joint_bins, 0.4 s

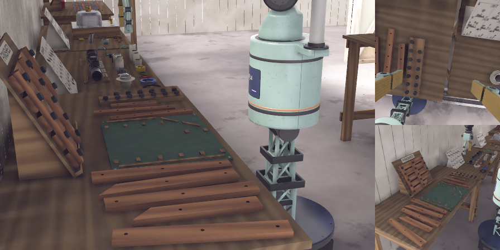R joints 29 30 117 0 33 -29, 604 -318 279, 0 1 -100, 0 -100 -1, 176. Torso joints 217. Base. Camera 856 1888 613, -22 -92 -33, -97 23 -1

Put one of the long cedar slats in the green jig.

129 129 127 129 128 126 255 128 128 187 128
